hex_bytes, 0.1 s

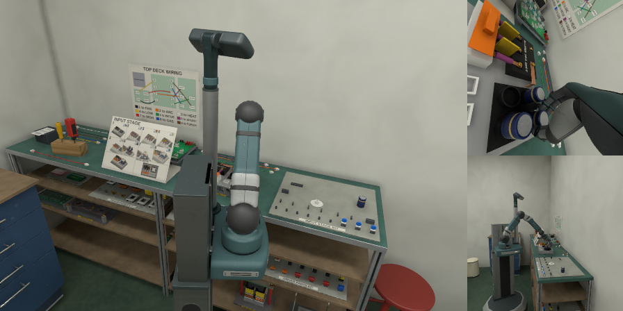R 96 767 1372, 30 95 12, -34 -1 94, 29, tips 14 25 124, 24 68 125, 6 69 125. Base. Camera 867, 2 45 89, 100 -4 0

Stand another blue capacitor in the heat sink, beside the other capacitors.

800800800800800800DB18007DF80A806817804800800800800800800
